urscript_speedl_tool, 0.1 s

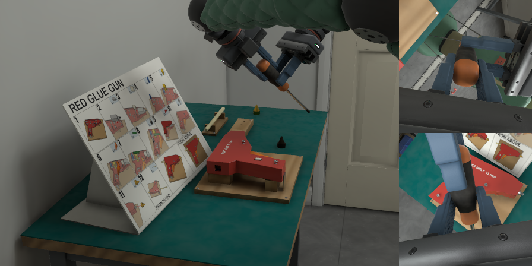R 173 357 1281, -61 71 -36, -46 5 89, 30. L 148 332 1269, 64 71 27, 65 -70 28, 29. Base. Camera 594, -1 36 93, 100 3 0

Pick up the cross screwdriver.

speedl(in_tool([0.000, 0.000, 0.000, 0.00, 0.00, 0.00]), a=5) # right
rq_move(139) # right
speedl(in_tool([0.000, 0.000, 0.000, 0.00, 0.00, 0.00]), a=5) # left
rq_move(218) # left
set_base([0.000, 0.000, 0.00])
